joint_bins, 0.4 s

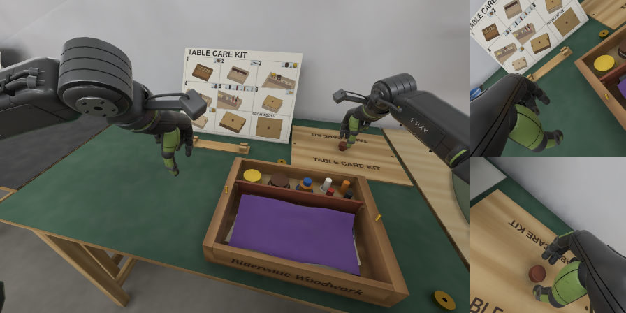R joints 92 23 -79 47 -113 66 -154, 719 -213 51, -1 -1 -100, 100 -1 -1, 43, tips 15 18 125, 24 76 125, 6 76 126, -10 40 66, -21 39 60. L joints 113 60 -81 131 83 -92 69, 396 200 147, 0 0 -100, -100 1 0, 30, tips 15 -16 125, 15 -78 125, 6 -44 74, -10 -40 66, -22 -39 60. Torso joints 234. Base. Camera 106 20 415, 76 18 -63, 22 -97 0

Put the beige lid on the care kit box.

122 128 126 129 125 121 132 117 128 128 128 128 128 128 128 128 128 128 128 128 128 128 128 128 128 128 128 128 128 128 78 128 128 128 128 128 128 128 128 128 128 128 128 128 128 128 128 128 128 128
